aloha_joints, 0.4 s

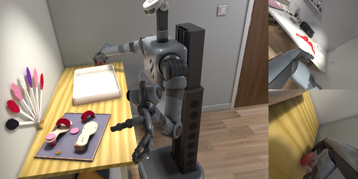R joints -3 69 3 49 54 -29 -21, 355 -904 36, -16 -53 -83, 95 -31 2, 71, tips 17 3 124, 28 90 125, 6 90 125, -13 40 67. L joints 6 13 35 139 -18 -85 115, 398 582 344, 92 33 -19, 37 -87 31, 96, tips 17 13 122, 29 -106 123, 6 -107 125, -18 -107 121. Torso joints 631. Base. Camera 457 1079 815, -18 -85 -50, -97 25 -8
[0.099, 0.233, 0.618, 2.422, -0.307, -1.482, 2.003, 1.00, 0.017, 0.013, 0.122, 0.029, -0.106, 0.123, 0.006, -0.107, 0.125, -0.018, -0.107, 0.121, -0.054, 1.212, 0.046, 0.850, 0.945, -0.511, -0.365, 0.74, 0.017, 0.003, 0.124, 0.028, 0.090, 0.125, 0.006, 0.090, 0.125, -0.013, 0.040, 0.067, 0.631, 0.000, 0.000, 0.000]

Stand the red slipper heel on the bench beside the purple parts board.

[0.098, 0.233, 0.618, 2.422, -0.306, -1.482, 2.003, 1.00, 0.017, 0.013, 0.122, 0.029, -0.106, 0.124, 0.006, -0.107, 0.125, -0.018, -0.107, 0.121, -0.055, 1.213, 0.047, 0.851, 0.946, -0.511, -0.364, 0.63, 0.017, 0.009, 0.124, 0.028, 0.085, 0.125, 0.006, 0.085, 0.125, -0.013, 0.040, 0.067, 0.631, 0.000, 0.000, 0.000]
